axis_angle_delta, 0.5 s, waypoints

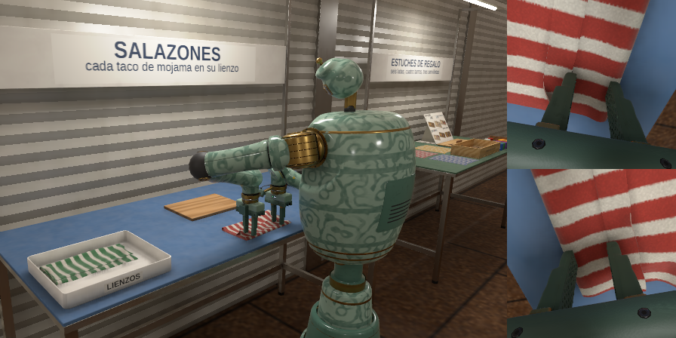R 375 -29 21, -2 -1 -100, 100 4 -2, 32. L 364 139 21, -2 0 -100, -100 -6 2, 32. Base. Camera -756 1182 643, 71 -67 -24, -68 -73 2

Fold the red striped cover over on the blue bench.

right position: -1.9 -0.1 0.4; rotation: 0.27 0.96 -0.06 0.2
left position: -1.8 -0.1 0.4; rotation: 0.17 0.98 -0.06 0.8
base: 0.0 0.0 0.0
